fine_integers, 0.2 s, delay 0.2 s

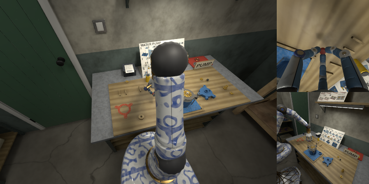R 475 -107 86, 2 0 -100, 100 -6 2, 14, tips 0 -16 146, 13 8 146, -12 7 146. Base. Camera 14 131 704, 62 -17 -77, -26 -97 0
47510,-10744,8637,22800,21458,218,1368,0,-1574,14639,1282,786,14630,-1190,687,14575,0,0,0

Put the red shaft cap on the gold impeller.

43821,-18340,14430,22765,21439,115,0,0,-750,14281,184,153,14098,-207,152,14083,-21,18,3
